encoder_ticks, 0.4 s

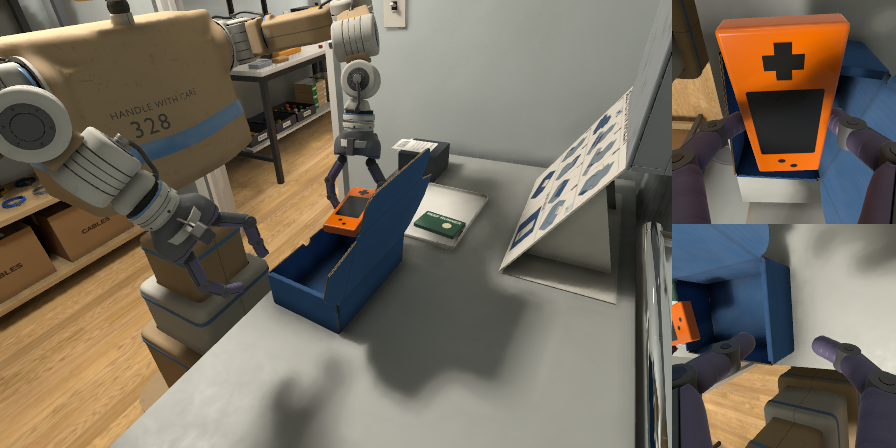R joints 105 52 -100 120 -54 0 -98, 423 -186 166, 30 46 -84, -15 -84 -51, 45, tips 0 -31 146, 0 30 146. L joints 100 20 -98 88 -68 12 -12, 439 97 125, 3 -29 -96, 99 13 0, 60, tips 0 41 146, 0 -36 146. Torso joints 461. Base. Camera 799 -482 525, -48 69 -54, 85 53 -8
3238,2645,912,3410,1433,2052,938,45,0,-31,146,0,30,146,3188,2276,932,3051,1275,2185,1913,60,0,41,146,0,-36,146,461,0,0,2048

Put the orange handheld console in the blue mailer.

3238,2645,912,3411,1434,2052,939,45,0,-31,146,0,31,146,3164,2080,884,2807,1312,2259,1766,45,0,22,143,0,-9,140,461,0,0,2048
